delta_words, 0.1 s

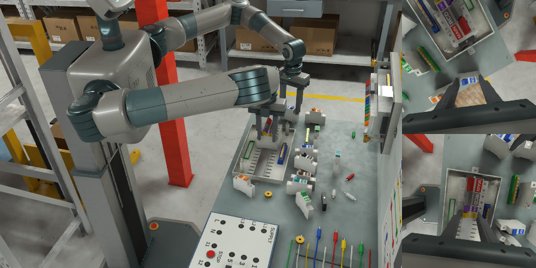R 163 913 1149, 0 100 0, 95 0 -32, 44. L 283 916 1334, 0 100 0, -75 -1 66, 58. Base. Camera 977, -6 61 79, 100 9 0

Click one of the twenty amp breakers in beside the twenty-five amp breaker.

R left 1 up 1 away 1 tipaway 0 close 13 L right 0 close 27 B500500500
